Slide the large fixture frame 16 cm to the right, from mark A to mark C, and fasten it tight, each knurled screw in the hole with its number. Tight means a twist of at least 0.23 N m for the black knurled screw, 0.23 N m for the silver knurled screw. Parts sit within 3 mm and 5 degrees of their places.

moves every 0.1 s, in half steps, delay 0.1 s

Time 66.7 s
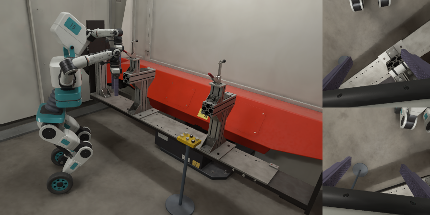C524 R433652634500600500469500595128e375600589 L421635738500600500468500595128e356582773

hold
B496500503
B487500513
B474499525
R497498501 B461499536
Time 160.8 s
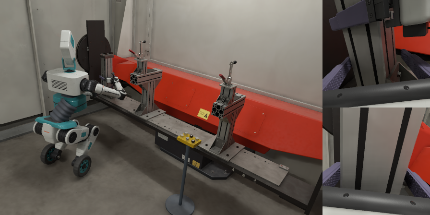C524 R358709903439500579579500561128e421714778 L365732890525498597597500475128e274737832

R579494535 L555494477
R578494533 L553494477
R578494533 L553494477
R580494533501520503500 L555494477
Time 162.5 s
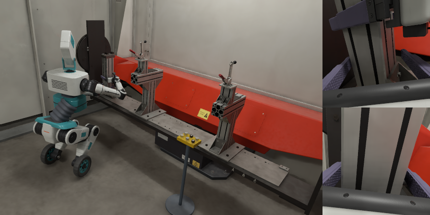C524 R361709906440500580580500560128e421714779 L368732892527498596596500473128e275737833

R494500494500490500500 L507500511500534500500
R486500491500486500500 L511498518500546500500
R478498491500482500500 L513498519500554500500
R476500488500478500500 L516498515500560500500
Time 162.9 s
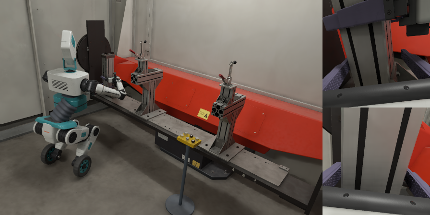C524 R359709905435501576576500565128e420714781 L369732894547498588588500453128e262734839

R481498486500478500500 L520500510500564500500
R484498485500480500500 L524500505500562500500
R488498484500482500500 L525498501500558500500
R492500485500484500500 L524500497500548500500
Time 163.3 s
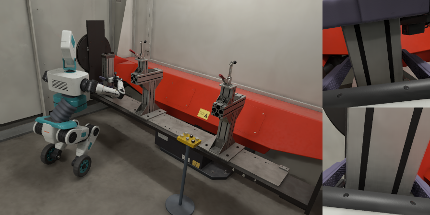C524 R354708902423501564564500577128e416714785 L373731897581498558558500419128e244725846

R495500488500488500500 L519506493499538502500
R496500492500492500500 L510508495499522502500
hold
hold
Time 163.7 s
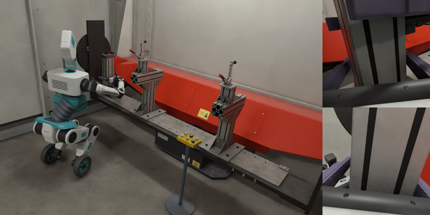C524 R353709899417501556556500583128e415713787 L377732896594498533533500406128e246733840

hold
R494494492502498501500 L504494489503502499500
R486490485504496501500 L507490477
R481486481504494501500 L509486469504504499500
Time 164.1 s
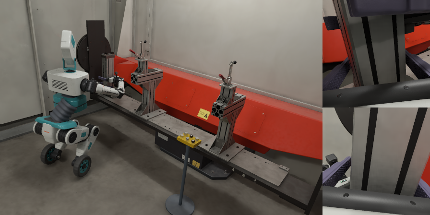C524 R352708899417500555555499583128e415713786 L377732896594498533533500405128e246734839

R474482477506492500500 L514482460507506498500
R468480473 L516480455507508498500
R465476470507490498500 L520478450
R462476467509488499500 L519476445509510499500
